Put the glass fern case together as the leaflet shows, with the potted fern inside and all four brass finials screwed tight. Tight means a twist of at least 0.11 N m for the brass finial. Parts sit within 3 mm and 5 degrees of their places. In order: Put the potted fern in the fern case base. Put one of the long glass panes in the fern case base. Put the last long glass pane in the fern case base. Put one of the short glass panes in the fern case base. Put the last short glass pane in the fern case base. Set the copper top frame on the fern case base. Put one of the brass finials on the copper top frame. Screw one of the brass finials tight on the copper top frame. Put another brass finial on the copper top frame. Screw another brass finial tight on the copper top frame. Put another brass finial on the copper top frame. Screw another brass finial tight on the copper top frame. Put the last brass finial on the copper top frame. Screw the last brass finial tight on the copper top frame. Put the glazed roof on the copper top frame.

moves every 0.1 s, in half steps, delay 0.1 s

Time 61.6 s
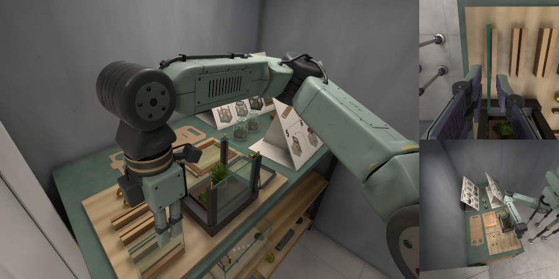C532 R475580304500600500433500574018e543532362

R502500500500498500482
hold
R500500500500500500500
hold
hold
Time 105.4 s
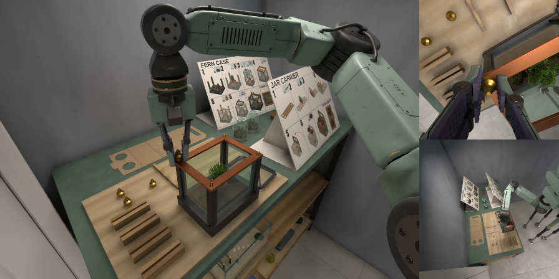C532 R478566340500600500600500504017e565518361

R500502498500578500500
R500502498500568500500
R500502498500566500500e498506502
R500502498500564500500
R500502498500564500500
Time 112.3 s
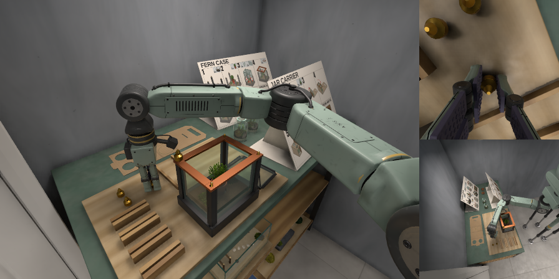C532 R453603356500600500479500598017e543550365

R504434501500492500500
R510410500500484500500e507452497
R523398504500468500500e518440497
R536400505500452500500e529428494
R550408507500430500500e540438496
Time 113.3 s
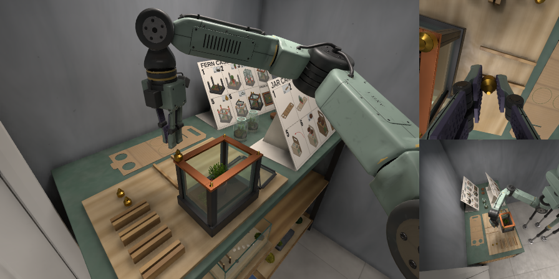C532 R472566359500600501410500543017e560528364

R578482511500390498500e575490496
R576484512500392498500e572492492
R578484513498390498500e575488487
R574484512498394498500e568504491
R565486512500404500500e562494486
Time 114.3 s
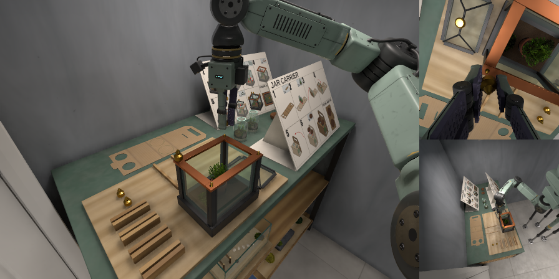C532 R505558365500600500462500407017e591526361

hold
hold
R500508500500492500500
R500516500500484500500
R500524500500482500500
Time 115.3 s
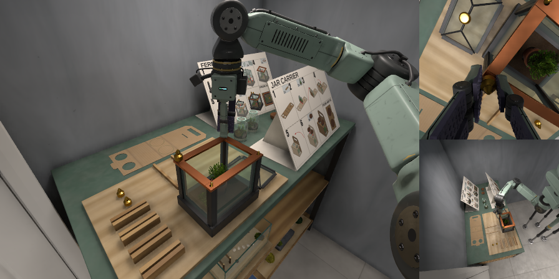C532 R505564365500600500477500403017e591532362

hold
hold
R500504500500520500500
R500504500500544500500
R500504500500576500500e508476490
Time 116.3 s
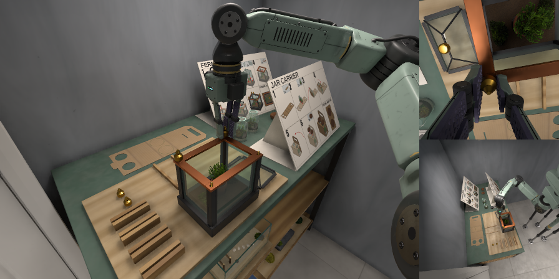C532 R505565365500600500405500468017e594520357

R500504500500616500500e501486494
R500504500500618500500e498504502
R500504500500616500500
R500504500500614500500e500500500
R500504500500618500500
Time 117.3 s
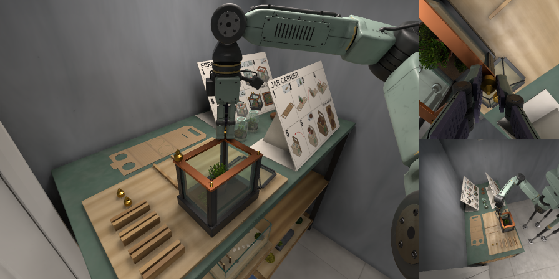C532 R505565365500600500507500600017e594518356

R500504500500616500500e501508504
R500504500500618500500e502504502
R500504500500618500500e502500500
R500504500500616500500e504500499
R500504500500614500500e503508504
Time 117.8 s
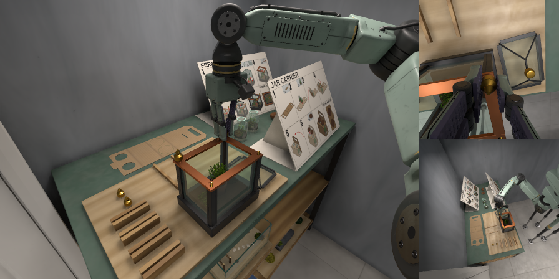C532 R506565365500600500590500543017e594518356

R500504500500618500500
R500504500500618500500e502502500
R500504498500618500500e502504502
R500504498500616500500e501508504
R500504498500612500500
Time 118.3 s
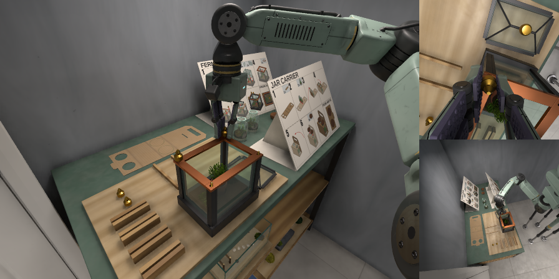C532 R506566365500600500577500436017e594518356

R500504500500588500500
R500504500500562500500
R500504500500534500500
hold
hold
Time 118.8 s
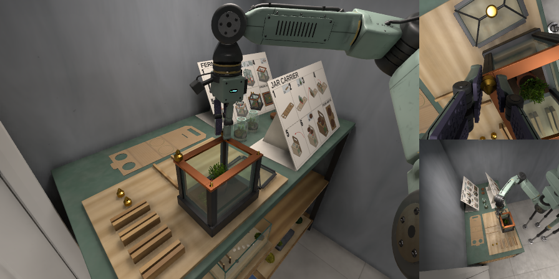C532 R506566365500600500528500404017e595515354

hold
R500504500500500500510
R500504500500500500509
hold
hold
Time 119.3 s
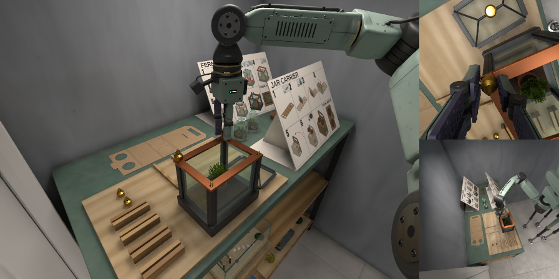C532 R506566365500600500528500404026e595515354

R500502498500488500500
R500502498500468500500
R500502500500440500500
R500502502502410500500e497536517
R500502502500392500500
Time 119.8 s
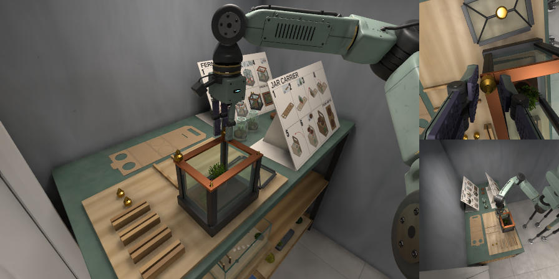C532 R505566365500600500564500423026e594520357

R500502502500386500500e494544520
R500502502500384500500
R500502500500382500500e497514507
R500502500500384500500e498504502
R500502502502380500500e502494498
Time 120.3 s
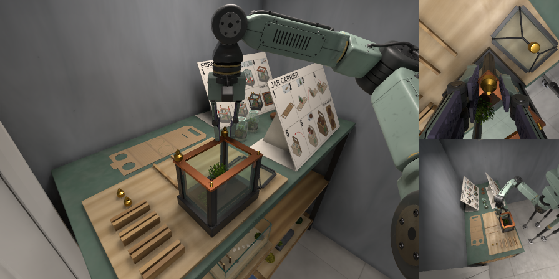C532 R506566365500600500599500517026e593527360

R500502500500382500500e498506502
R500502500500382500500e500494498
R500502500500382500500e498506502
R500502500500380500500e502494498
R500502500500380500500e498502500
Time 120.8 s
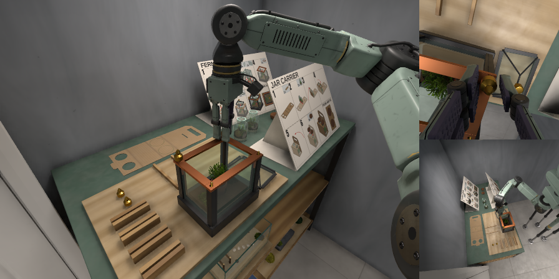C532 R505566365500600500544500590026e593527360

R500502500502380500500e502494498
R500502500502382500500e498506502
R500502502500384500500e502494498
R500502500500384500500e500502500
R500502500500382500500e502496498
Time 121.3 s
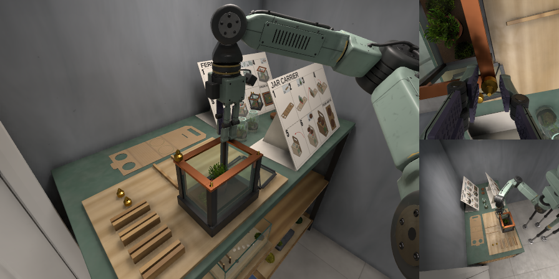C532 R505566365500600500434500575026e593527360

R500502500500382500500e498506502
R500502502500382500500e502494498
R500502500500396502500e502500500
R500502498500422502500
R500502500500452500474
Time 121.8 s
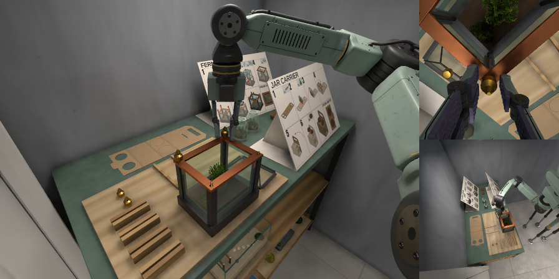C532 R505566365500600500400500491026e593528361

R498502502500478500500
hold
hold
hold
hold
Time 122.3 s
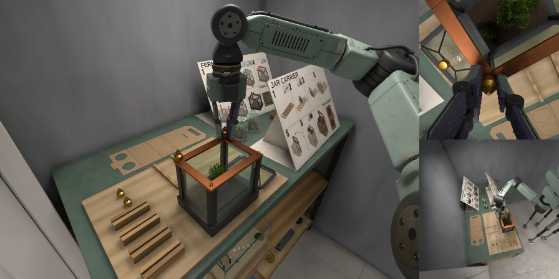C532 R505566365500600500402500481017e592529361

hold
hold
R500500500500512500500
R500500500500532500500e505484493
R500500500500562500500
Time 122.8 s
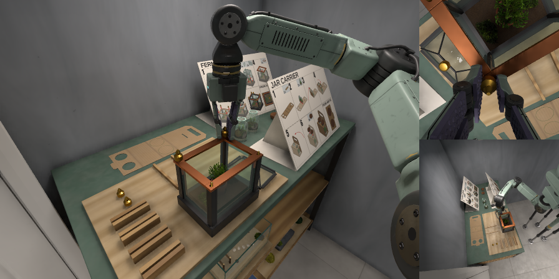C532 R505566365500600500401500487017e592529361

R500502500500592500500e507462484
R500502500500612500500
R500502500500620500500e508454478
R500502500500620500500e502478489
R500502498500618500500e500496498
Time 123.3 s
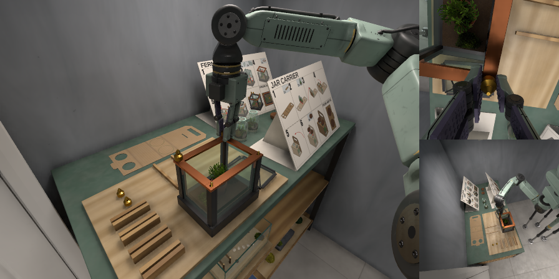C532 R505566365500600500429500570017e594520357

R500502498500618500500e500502500
R500502498500618500500e500496498
R500502498500618500500e500496498
R500502498500620500500e500504502
R500502498500620500500e500500500
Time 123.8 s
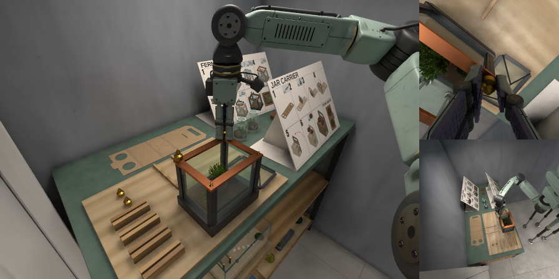C532 R506566365500600500538500592017e594518356

R500502498500618500500e500504502
R500502498500620500500e500500500
R500502498500620500500e500506502
R500502498500620500500e500506502
R500502498500620500500e500500500
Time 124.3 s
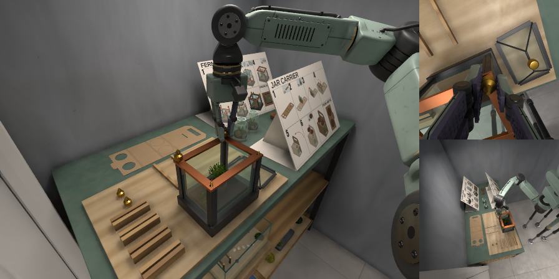C532 R506566365500600500598500521017e594519356

R500502498500620500500e501506504
R500502498500618500500
R500502498500620500500e500500500
R500502498500620500500
R500502500500606500500
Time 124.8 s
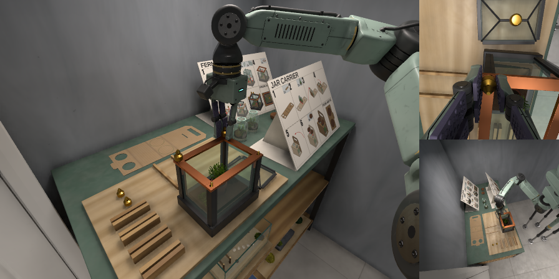C532 R506566365500600500556500417017e594518356

R500502500500580500500
R500502500500550500500
R500502500500522500500
hold
hold
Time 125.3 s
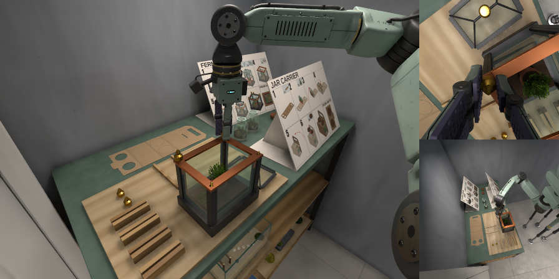C532 R505566365500600500518500402017e595514354

R500502500500498500510
R500502500500498500509
hold
hold
R500502498500496500500
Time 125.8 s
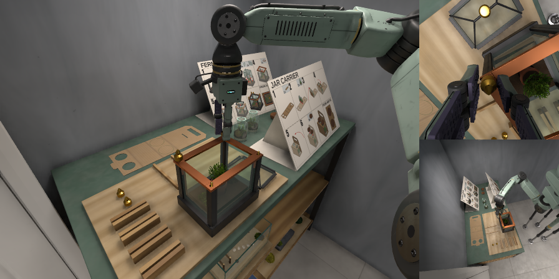C532 R505566365500600500518500402025e595514354

R500502500500478500500
R500502500500452500500
R500504500500420500500
R500504502500396500500e498544521
R500504502500382500500
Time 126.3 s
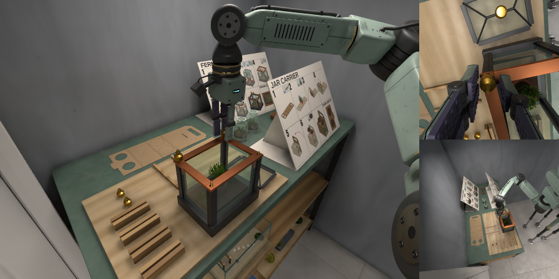C532 R505566365500600500557500418026e594518356

R503504504500380500500
R501504504500380500500e496532513
R500504502500378500500e501510504
R500504502502376500500e502500500
R500504500500380500500e502500500
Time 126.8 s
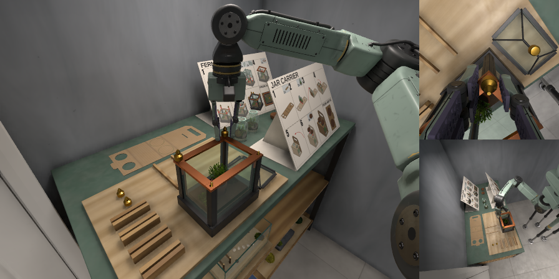C532 R506566365500600500599500511026e593527360

R500504500500380500500e500502500
R502504500500378500500e500506502
R502504500500378500500e500500500
R500504500502380500500e500500500
R500504500502382500500e498500500
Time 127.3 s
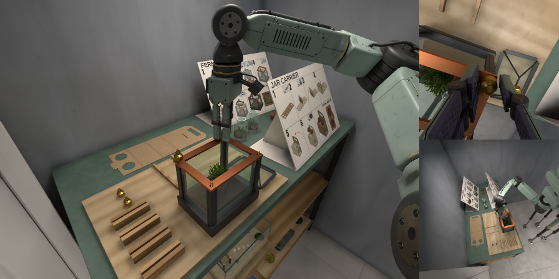C532 R505566365499600499536501593026e593527360

R500504502502382500500e498502500
R503504504502380500500e500502500
R502504502502378500500e500502500
R500504502500380500500e500500500
R500504502500380500500e500500500
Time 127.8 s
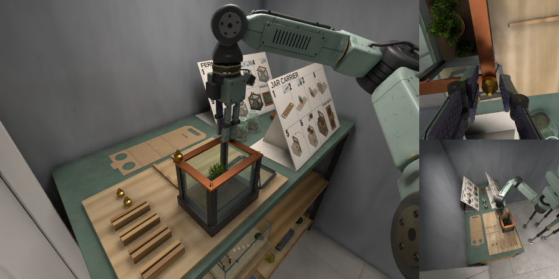C532 R505566365500600500436500577026e593527360

R500504502500378500500e500504502
R500504502500386500500e502500500
R498504502500408502500
R500504500500434500474e499518506
R500504498500464500500
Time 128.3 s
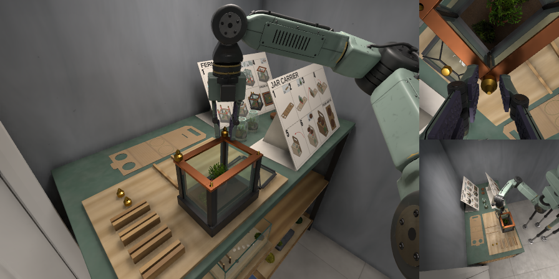C532 R505566365500600500400500491026e593528361

hold
hold
hold
hold
R500502500500504500500
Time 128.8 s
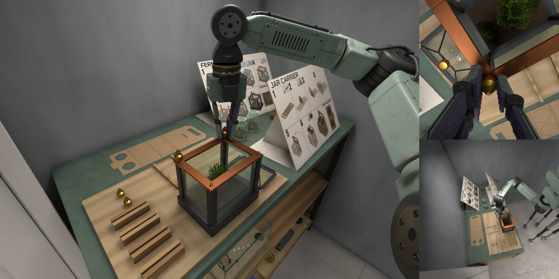C532 R505566365500600500402500481017e592529361

R500502500500522500500
R500502500500548500500e505482493
R500502500500580500500
R500504500500604500500e509458482
R500504500500616500500
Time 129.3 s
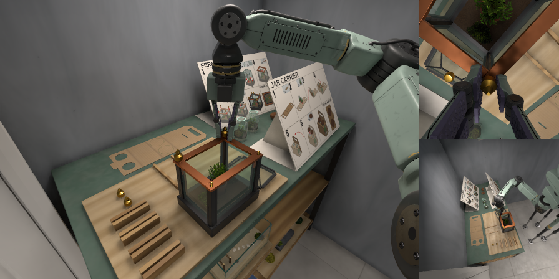C532 R505566365500600500405500532017e593524359

R500504500500620500500
R500504500500624500500e504480489
R500504500500622500500e502496498
R500504500500624500500e502498498
R500504500500620500500e500506502
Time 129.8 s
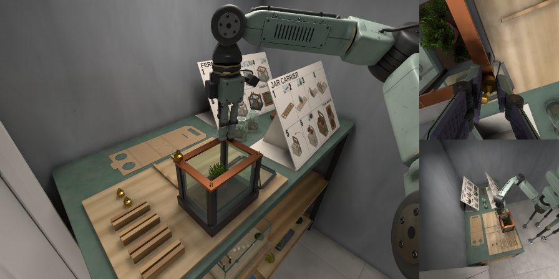C532 R505566365500600500484500599017e594519356

R500504498500622500500e502502500
R500504498500620500500e500504502
R500504498500622500500
R500504498500620500500e502500500
R500504498500622500500e500504502
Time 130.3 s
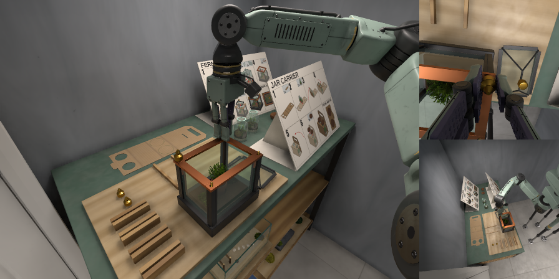C532 R506566365500600500580500561017e594518356

R500504498500622500500e500504502
R500504498500620500500e501508504
R500504498500622500500
R498504498500620500500e500504502
R498504498500622500500
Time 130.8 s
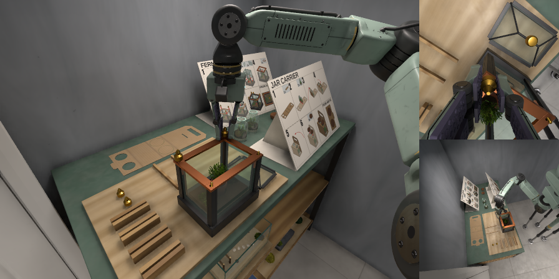C532 R506566365500600500591500458017e594518356

R498504498500622500500e500504502
R500504498500618500500
R500504500500594500500
R500504500500566500500
R500504500500536500500
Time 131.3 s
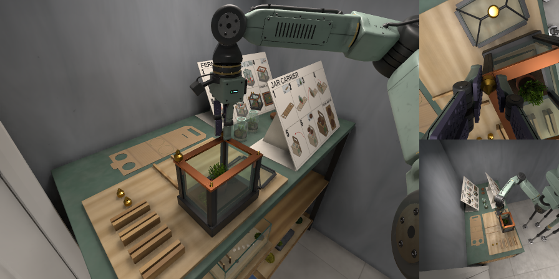C532 R506566365500600500525500403017e595515355

hold
hold
hold
R500504500500502500510
R500504500500502500509
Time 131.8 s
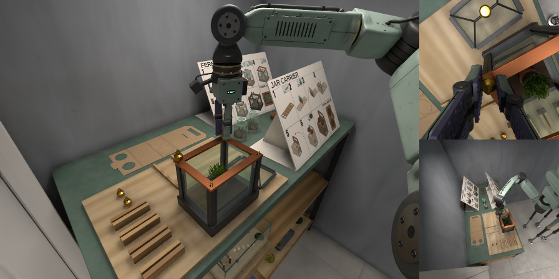C532 R506566365500600500519500402017e595515354

hold
hold
R500504498500488500500
R500504500500468500500
R500504500500438500500
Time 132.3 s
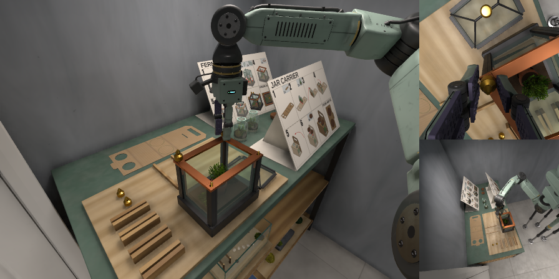C532 R505566365500600500529500404025e595516355

R500504502500408500500e498538519
R500504500500386500500
R500506502502380502500e494550522
R500506502500378502500e493544518
R500506502500380500500e497516507
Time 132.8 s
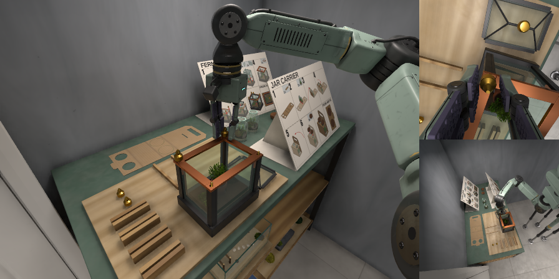C532 R506566365500600500595500468026e593527360

R499506504500380500500e497512505
R499506504500380500500e502500500
R500506500500378500500e498508502
R500506498502378500500e502494498
R500506498502376500500e498506502
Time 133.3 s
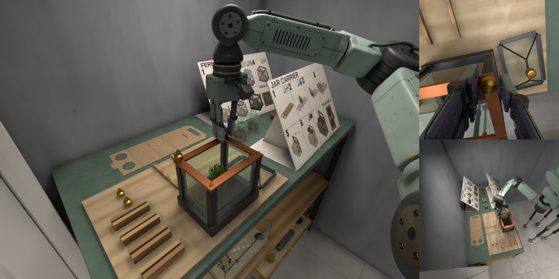C532 R505566365499600500580501560026e593527360

R502506500502380498500e500498500
R502506500500380498500e498506502
R504506501502380498500e502496498
R502506502502380500500e498506502
R502506502502380500500e502500500
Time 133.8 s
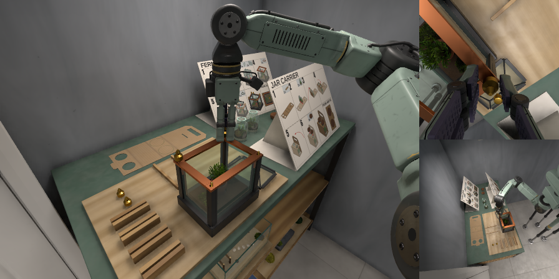C532 R505566365500600499474500597026e593527360

R500506502502380500500e500506502
R501506504502378500500e504496497
R499506504500378500500e500506502
R501506504500380502500e504496497
R500506502500394502500e504502499
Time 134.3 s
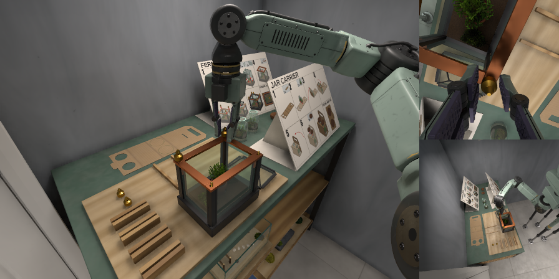C532 R505566365500600499403500522026e593527360

R500506498502420502500
R498506500500450500474
R498506500500476500500
hold
hold
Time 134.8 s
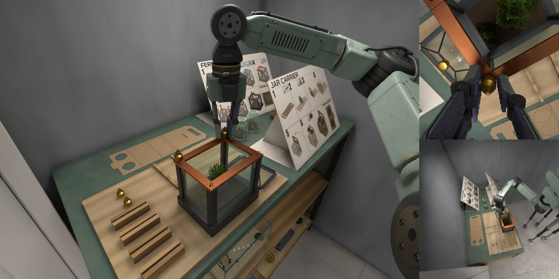C532 R505566365500600500402500481018e592530361

hold
hold
hold
hold
R500504500500512500500
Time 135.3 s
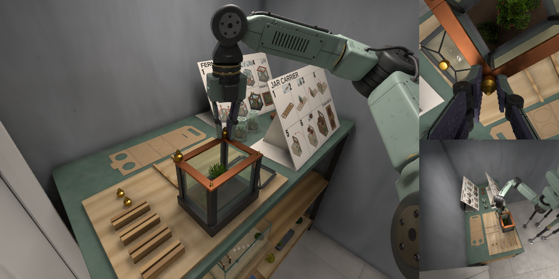C532 R505566365500600500402500481017e592530361

R500504500500532500500e505488495
R500504500500562500500
R500504500500592500500e509464484
R500504500500610500500
R500504500500618500500e508452478
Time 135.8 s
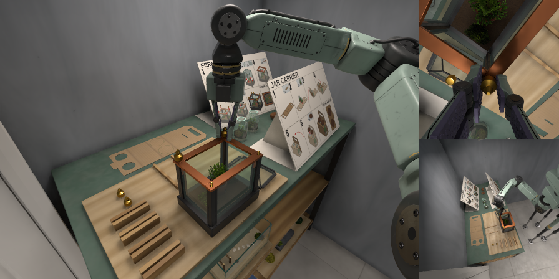C532 R505566365500600500405500531017e593525359

R500504500500618500500e504476489
R500504500500620500500
R500504500500620500500e502500500
R502504500500620500500
R500504500500620500500e501508504
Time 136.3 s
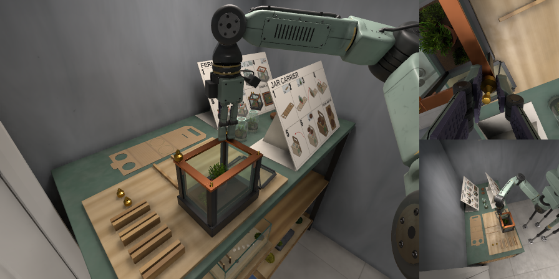C532 R505566365500600500490500600017e594518356

R500506498500620500500
R500506498500618500500e500504502
R500506498500622500500e502502500
R500506498500620500500e502506502
R500506498500620500500e501508504
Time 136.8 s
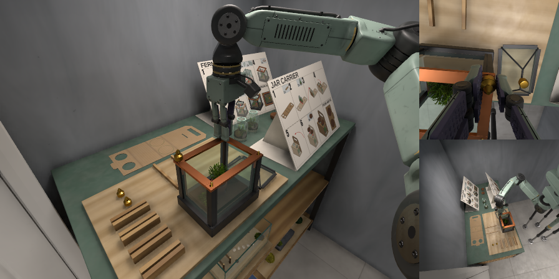C532 R506566365500600500582500558017e594519356

R500506498500620500500
R500506498500620500500e502500500
R498506498500614500500e502502500
R498506498500600500500e500506502
R498506498500586502500e501510504
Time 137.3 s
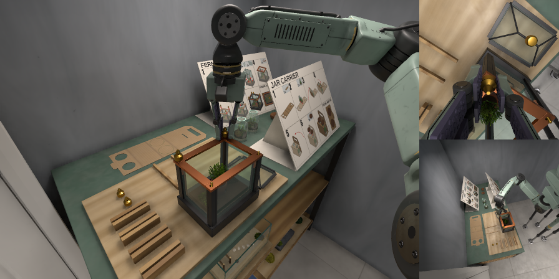C532 R506566365500600500593500463017e594518356

R498504498500574500500
R498504500500570500500
R498504500500566500500e500506502
R498504500500566500500
R498504500500566500500
